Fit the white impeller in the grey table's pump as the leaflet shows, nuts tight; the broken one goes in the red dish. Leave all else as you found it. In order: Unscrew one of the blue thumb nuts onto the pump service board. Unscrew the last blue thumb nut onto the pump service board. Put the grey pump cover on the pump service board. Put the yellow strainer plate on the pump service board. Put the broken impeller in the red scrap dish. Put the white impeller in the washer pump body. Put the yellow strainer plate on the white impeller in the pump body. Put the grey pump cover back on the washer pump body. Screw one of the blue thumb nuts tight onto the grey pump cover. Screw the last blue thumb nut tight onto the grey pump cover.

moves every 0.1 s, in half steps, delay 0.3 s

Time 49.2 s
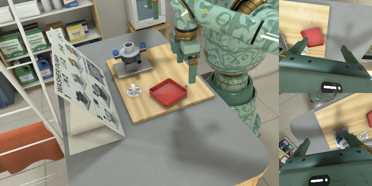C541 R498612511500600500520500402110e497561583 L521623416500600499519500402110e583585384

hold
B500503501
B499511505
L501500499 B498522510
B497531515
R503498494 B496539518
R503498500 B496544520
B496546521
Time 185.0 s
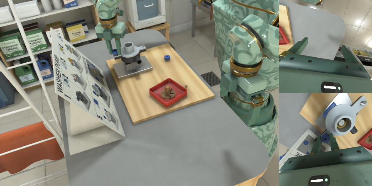C541 R454635474499600500591500459026e494584535 L548623369500600499532500405110e615585345

hold
hold
R500504502500502500512
hold
R500502502500500498500
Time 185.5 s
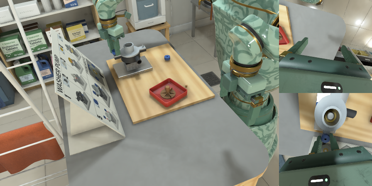C541 R454635474500600500571500429026e494585535 L548623369500600499532500405110e615585345

hold
R502498500500494500500
R502500500500472500500
R502500500498444500500
R502498500498418500500
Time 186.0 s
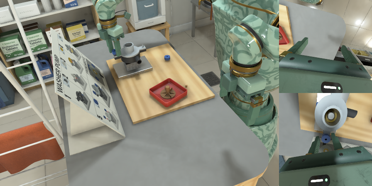C541 R454636474500600500571500430038e494586535 L548623369500600499532500405110e615585345

R500498502500402500500
R500498500500396502500
R500498500498394502500
R502498500500392500500
R500498500500392500500
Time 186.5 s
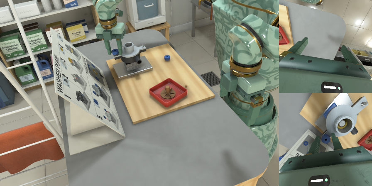C541 R454636474500600500600500498038e494584535 L548623369500600499532500405110e615585345

R502498500500394500500
R502498502498394500500
R502500500498394500500
R500498500498394502500
R500498500500394502500
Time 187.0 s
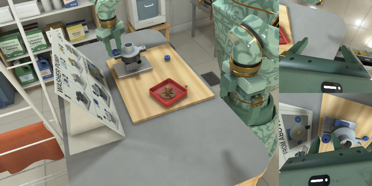C541 R454636474500600500556500583038e495581535 L548623369500600499532500405110e615585345

R500498502500394500500
R502500500500392500500
R502500500498392500500
R500498500498394500500
R500498502498394500500
